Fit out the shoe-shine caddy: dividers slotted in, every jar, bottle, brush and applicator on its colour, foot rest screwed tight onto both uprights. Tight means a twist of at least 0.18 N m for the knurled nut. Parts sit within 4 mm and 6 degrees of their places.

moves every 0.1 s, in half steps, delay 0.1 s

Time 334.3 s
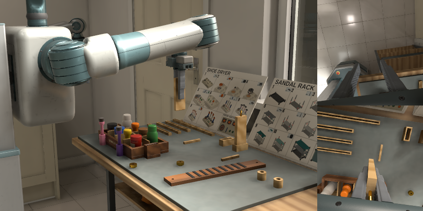C513 R516589676501600500552500415013e533519592 L406586747500600500585500552054e323537737

R349468540e441470577
R349474542
R347482542
R347492542
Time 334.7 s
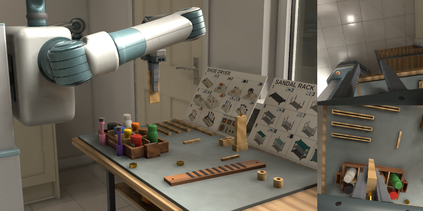C513 R490584684501600500552500415013e523513605 L406586747500600500585500552054e323537737

R349506540
R353526542
R370550535
R400572528
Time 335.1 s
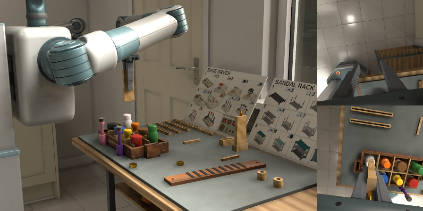C513 R464585692501600500552499415013e509512620 L406586747500600500585500552054e324537737

R435578516
R468568506
R487544500
R497522497
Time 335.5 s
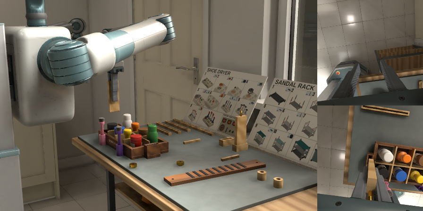C513 R450598696500600500552500415013e500520628 L406586747500600500585500552054e324537737

hold
hold
hold
hold
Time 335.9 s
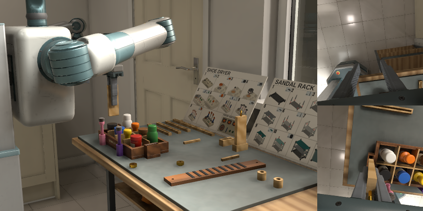C513 R449601696500600500552500415013e500522629 L406586747500600500585500552054e324537737

hold
R501496496
hold
R501496496
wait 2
R499522497
R499546497
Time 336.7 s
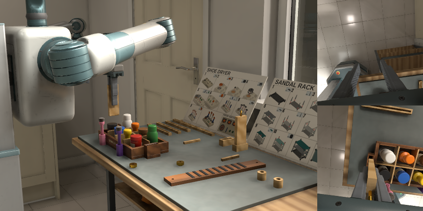C513 R450601696500600500552500415013e501521628 L406586747500600500585500552054e324537737

R499558497
R499550496
R499538497
R499532496
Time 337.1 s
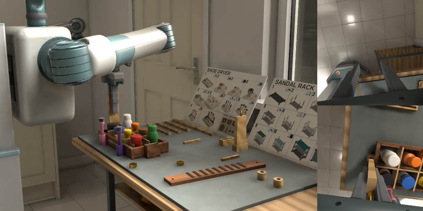C513 R450610696500600500552500415013e501526629 L406586747500600500585500552054e324537737

R499534496
R499538497
R499540497
R499536497
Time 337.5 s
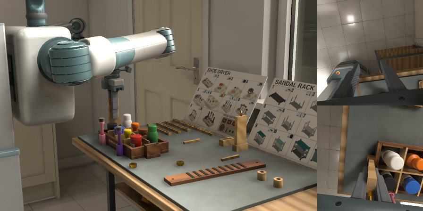C513 R449617696500600500552500415013e501530630 L406586747500600500585500552054e324537737

R499522497
hold
hold
hold
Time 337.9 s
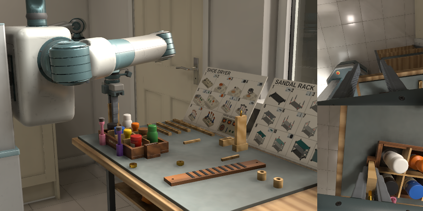C513 R449621696500600500552500415013e500534630 L406586747500600500585500552054e324537737

R501498498500500500522
hold
hold
hold
R499480496
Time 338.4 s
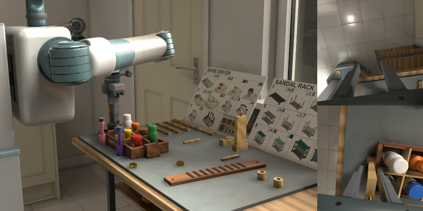C513 R450621696500600500552500415035e500534630 L406586747500600500585500552054e324537737

R499452496
R499414497e499446496
R499380497e499426491
R499370497
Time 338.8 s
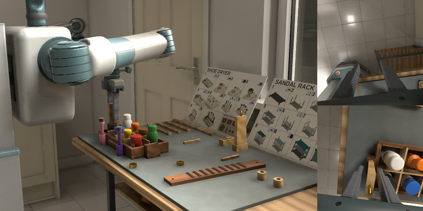C513 R450614696500600500552500415035e501529630 L406586747500600500585500552054e324537737

R499382496
R516408491
R545434479
R582454464
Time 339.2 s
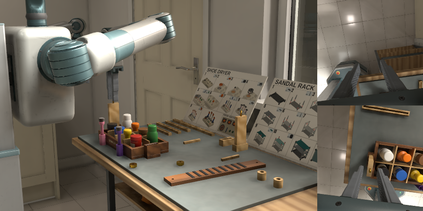C513 R450594696500600500552500415035e501517627 L406586747500600500585500552054e324537737

R614468449
R635476442
R645484437
R647488437
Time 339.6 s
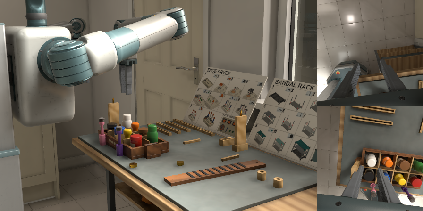C513 R468587689500600500552500415035e513513616 L406586747500600500585500552054e324537737

R647492437
R647494437e566504408
R648496436e560506408
R648496436e553506412
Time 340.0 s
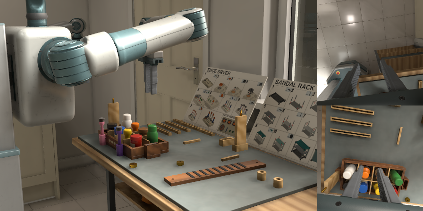C513 R494585678500600500552501415035e527514599 L406586747500600500585500552054e323537737

R648498436e547514417
R648500436500498500500e541516421
R648500436e535518425
R648502436e529514432
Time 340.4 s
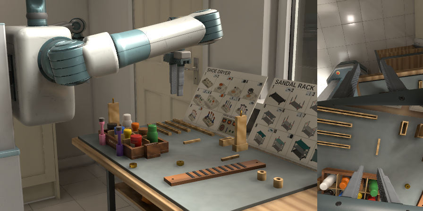C513 R520585667499600500552501415035e536516583 L406586747500600500585500552054e323537736

R648504436
R647506437
R647508437
R643512438
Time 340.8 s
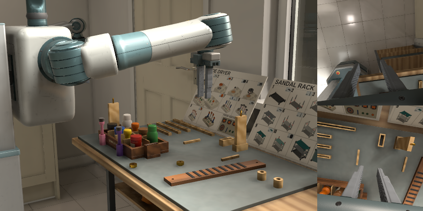C513 R546586656499600500553501415035e541519571 L406586747500600500585500552054e323537736

R635514442
R613518451
R584520463
R550518477
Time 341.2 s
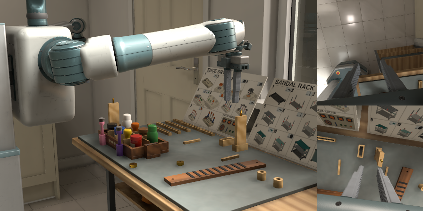C513 R570589647499600500553501415035e543522566 L406586747500600500585500552054e323537736

R523510489
hold
hold
hold
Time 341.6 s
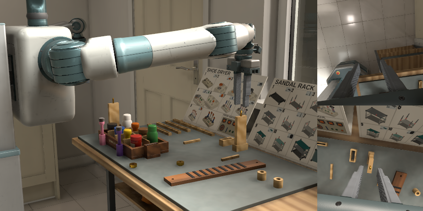C513 R577591644499600500553501415035e544524565 L406586747500600500585500552054e323537736

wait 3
R497498497
hold
hold
R499498497
hold
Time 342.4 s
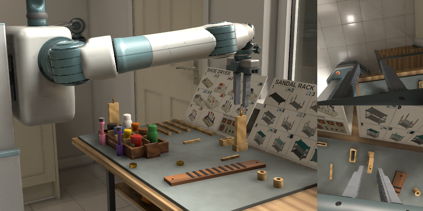C513 R577591644500600500553500415035e544524565 L406586747500600500585500552054e323537736

R499502497
R499522497
R499544496500502500500
R499566496
R499576496
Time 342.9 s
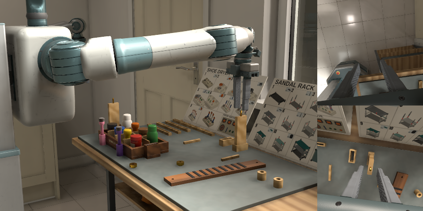C513 R577596644500600500552500415035e544526565 L406586747500600500585500552054e323537736

R499580497
R499582497501500498500
R499582497
R499580497
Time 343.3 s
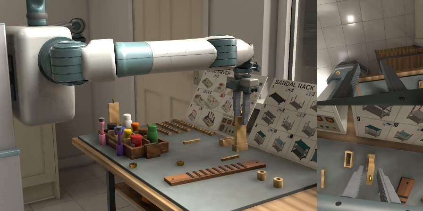C513 R577611644500600500552500415035e544534565 L406586747500600500585500552054e323537736

R499568497e497532509
R499552497 Le504500501
R499530497
hold
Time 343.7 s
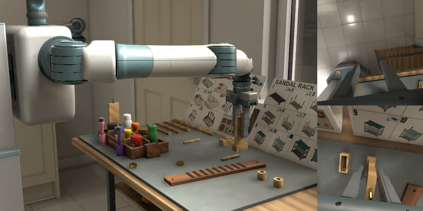C513 R577622644500600500552500415035e544540566 L406586747500600500585500552054e323537736

hold
hold
R499498497500500500471
hold
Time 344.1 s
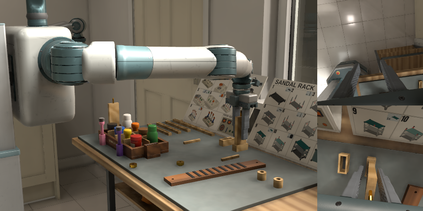C513 R577623644500600500552500415035e544541566 L406586747500600500585500552054e323537736

hold
hold
R499496497
R499476497
R497450497
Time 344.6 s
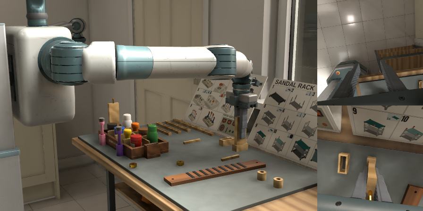C513 R577623644500600500552500415013e544541566 L406586747500600500585500552054e323537736

R487420494
R470406490
R432408484
R394418475
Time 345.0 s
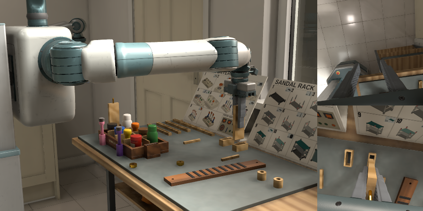C513 R574610643501600500552500415013e545535563 L406586747500600500585500552054e323537736

R365436470e504454449
R351450465e503460454
R344466463e501468466
R341474464e499474477
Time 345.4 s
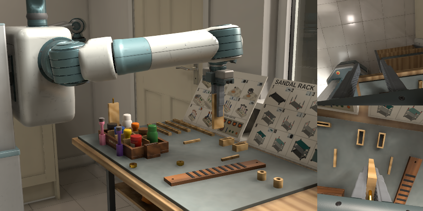C513 R551599639502600500552500415013e546526554 L406586747500600500585500552054e323537736

R341482464e498478487
R341488464
R341494464
R343498465
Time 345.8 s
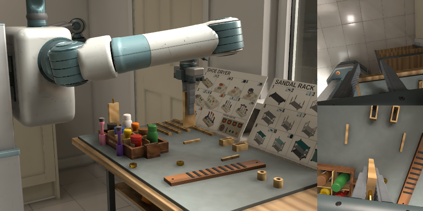C513 R523596633501600500552500415013e545521551 L406586747500600500585500552054e323537736

R351506467
R368512471e493494546
R400520477
R432522484
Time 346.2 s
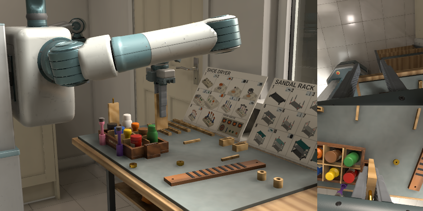C513 R499598627501600500552499415013e545520556 L406586747500600500585500552054e323537737

R463518490
hold
hold
hold
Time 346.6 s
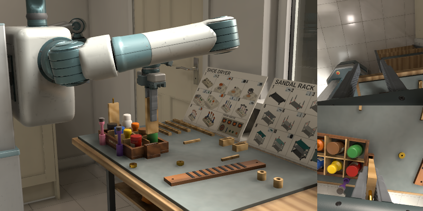C513 R493600626500600500552500415013e544521560 L406586747500600500585500552054e324537737

hold
R497524497
R497548497502498501500
R497558497
R499550497
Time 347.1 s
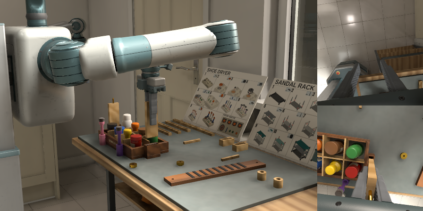C513 R492606626500600500552500415013e544523561 L406586747500600500585500552054e323537737

R499538497
R499532497
R499534497
R499538497
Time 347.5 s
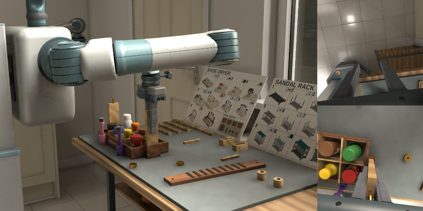C513 R492613626500600500553500415013e545530561 L406586747500600500585500552054e323537737

R499542497e501526504
R499536497
R499524497
hold
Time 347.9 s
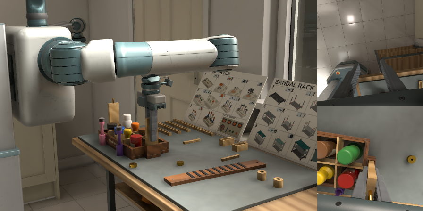C513 R492620626500600501553500415013e545534562 L406586747500600500585500552054e323537737

hold
hold
R499500497500500500540
R499500497500500500540
R499498497500500500540
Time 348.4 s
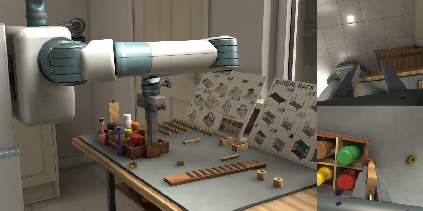C513 R492621626500600500553500415028e545535562 L406586747500600500585500552054e323537736

R499498497500500500520
hold
hold
R501482498
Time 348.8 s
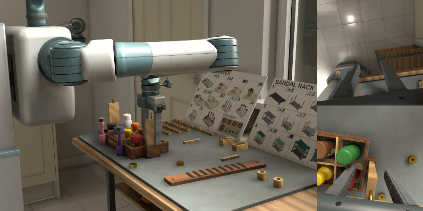C513 R492621626500600500553500415074e545535562 L406586747500600500585500552054e323537737

R501454498
R501414498
R499378497
R499364496e490404486
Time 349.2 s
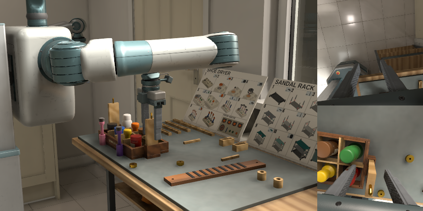C513 R492614626500600500553500415074e545530562 L406586747500600500585500552054e323537737

R502368494
R516396482
R542432461499504502500
R573474438
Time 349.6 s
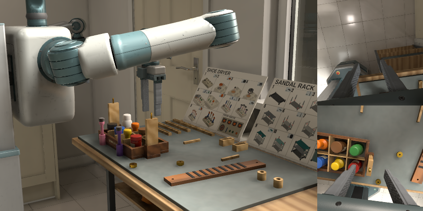C513 R493592626500600500553500415074e543515558 L406586747500600500585500552054e323537737

R598510421500506500500e513528374
R610540410500506500500e508542363
R611558406500508500500e500548361
R611568408500508500500
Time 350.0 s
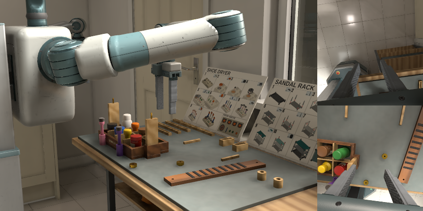C513 R508591614499600500550501413074e545518537 L406586747500600500585500552054e323537737

R608574410499508497500
R605580413499506497500
R602586414499506497500
R596590420e479548419
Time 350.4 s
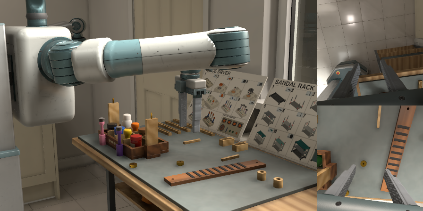C513 R527604598499600500546501411074e543528515 L406586747500600500585500552054e323537736

R587588428501504498500e479540436
R568580442
R545566460
R525544477
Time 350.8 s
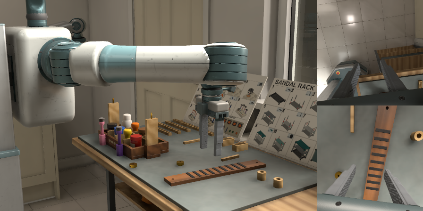C513 R543619585499600500544501410074e540536502 L406586746500600500585500552054e323538737

hold
R503506497
hold
hold
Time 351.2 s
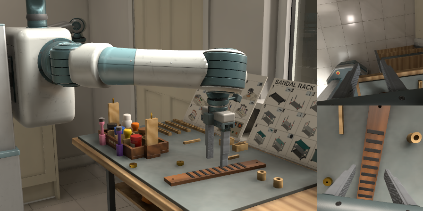C513 R547625583500600500544501410074e539538500 L406586747500600500585500552054e324538737

hold
hold
R499522497
R499542497500502500500
R499556497
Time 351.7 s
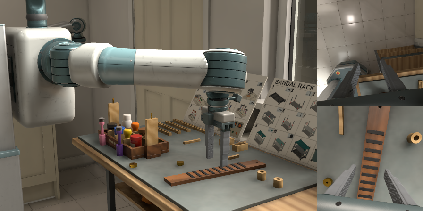C513 R547626583500600500544500410074e539539500 L406586747500600500585500552054e324538737

R500550500
R500532500
R500514500
hold
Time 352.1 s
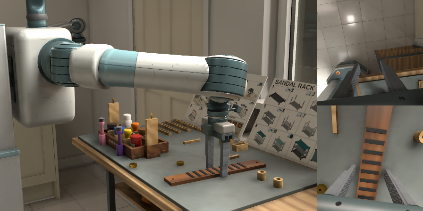C513 R547635583500600500543500410074e539543501 L406586747500600500585500552054e324538737

hold
R499498497500500500460
R499498497500500500460
R499498497500500500460
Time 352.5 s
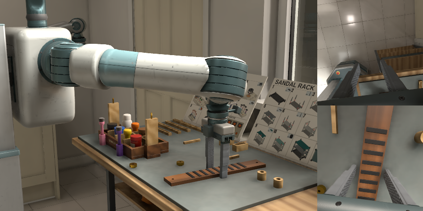C513 R547635583500600500543500410057e539543502 L406586747500600500585500552054e324538737

R499498497500500500490
R499494497500500500490
R498470499500500500490
R497436501
R491394509500504500500e501450498 Le504496501
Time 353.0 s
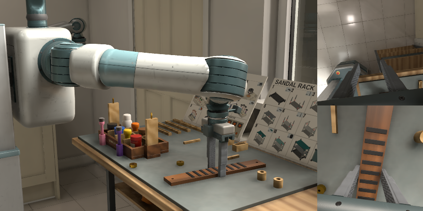C513 R547634583500600500543500410053e539543501 L406586747500600500585500552054e324538737

R482366517500510500500e502438507
R466356531500520500500e506432519
R453360546500528500500e511436542
R437372561500536500500e516434565
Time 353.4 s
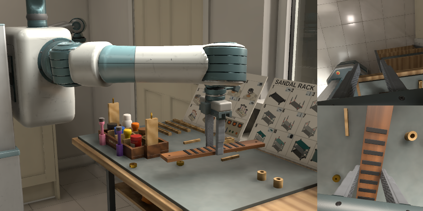C513 R544614586500600500538500407053e539533501 L406586746500600500585500552054e323538737

R427386575500544500500
R415402585500550500500
R408414592500554500500
R401430595499556502500e512436622
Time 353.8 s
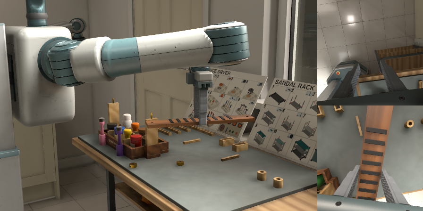C513 R532593598501600500513500401053e542522514 L406586747500600500585500552054e323537737

R397440601499560502500e505434630
R394452604502562501500e496438640
R392460607502564501500e487444645
R392472607502564501500e478450649
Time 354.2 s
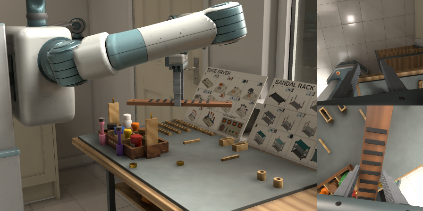C513 R515582616500600499477499403053e544510537 L406586747500600500585500552054e323537737

R392480607502564501500e469454650
R391492607502564501500e460462651
R390500609502564501500e450468650
R392512607502564501500e442478647
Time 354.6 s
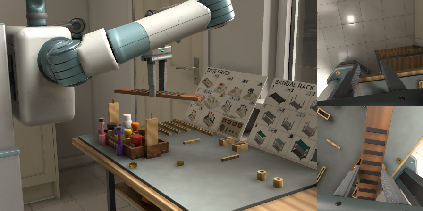C513 R496578635501600499442500419053e538501563 L406586747500600500585500552054e323537737

R395524606502560501500e438490642
R408538592502544501500e444506625
R425550574e453522602
R453550547
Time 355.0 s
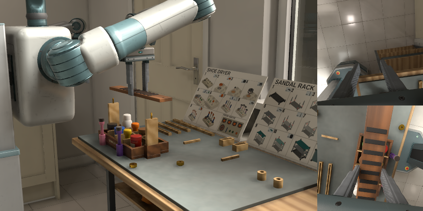C513 R477582654500600498417499444053e528498589 L406586747500600500585500552054e324537737

R475542525
R491526508
hold
hold
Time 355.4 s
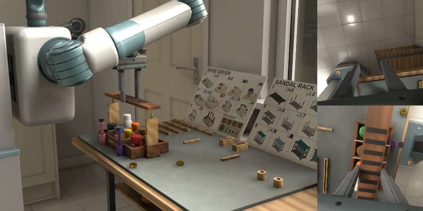C513 R471590661500600499415500447053e524502598 L406586747500600500585500552054e324537737

hold
hold
R500502500500502500500
R500506500
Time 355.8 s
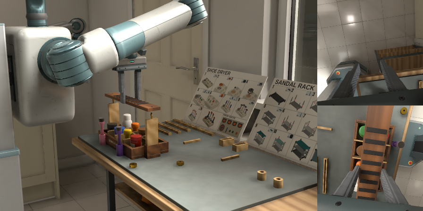C513 R471591661500600499415500447053e524503598 L406586747500600500585500552054e324537737

R500510500
R501512498
R499512497503500499500
R499512497
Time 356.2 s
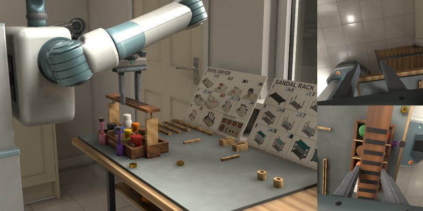C513 R471592661500600499415499448053e524504599 L406586747500600500585500552054e324537737

R499510497
R499510496
R501512496
R499512496
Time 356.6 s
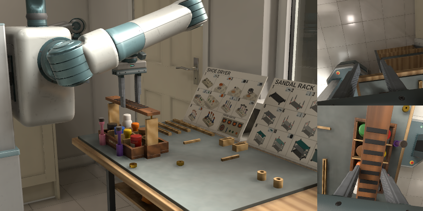C513 R471595661500600500415500448053e524505599 L406586747500600500585500552054e324537737

R499512497
R499510497
R499510497
R499508497
